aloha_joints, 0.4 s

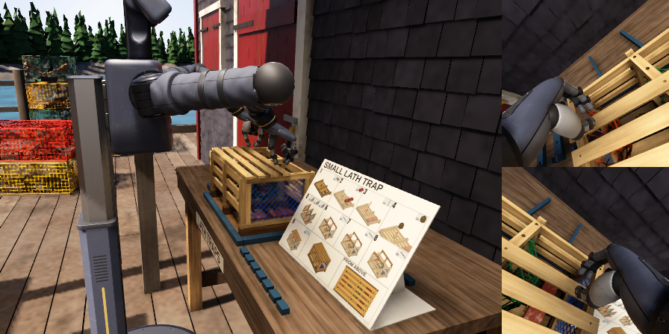R joints 101 46 -109 130 51 -74 91, 471 -136 237, 0 0 -100, 100 3 0, 20, tips 15 29 124, 24 64 125, 6 64 125, -10 40 65, -21 39 59. L joints 100 46 -107 132 51 -79 94, 464 139 238, 0 0 -100, -100 -3 0, 13, tips 15 -32 124, 24 -60 126, 7 -60 125, -10 -40 64, -21 -39 58. Torso joints 819. Base. Camera -2 -1225 545, 31 91 -27, 95 -32 2
[1.742, 0.808, -1.859, 2.295, 0.893, -1.372, 1.634, 0.14, 0.015, -0.032, 0.124, 0.024, -0.060, 0.126, 0.007, -0.060, 0.125, -0.010, -0.040, 0.064, -0.021, -0.039, 0.058, 1.770, 0.810, -1.894, 2.272, 0.894, -1.298, 1.586, 0.21, 0.015, 0.029, 0.124, 0.024, 0.064, 0.125, 0.006, 0.064, 0.125, -0.010, 0.040, 0.065, -0.021, 0.039, 0.059, 0.819, 0.000, 0.000, 0.000]

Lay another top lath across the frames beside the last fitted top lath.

[1.749, 0.732, -1.852, 1.975, 0.986, -1.222, 1.425, 0.34, 0.015, -0.023, 0.124, 0.024, -0.071, 0.125, 0.006, -0.070, 0.125, -0.010, -0.041, 0.066, -0.021, -0.039, 0.060, 1.762, 0.707, -1.862, 1.925, 1.038, -1.169, 1.353, 0.35, 0.015, 0.023, 0.124, 0.024, 0.071, 0.125, 0.006, 0.071, 0.125, -0.010, 0.040, 0.066, -0.021, 0.039, 0.059, 0.820, 0.000, 0.000, 0.000]
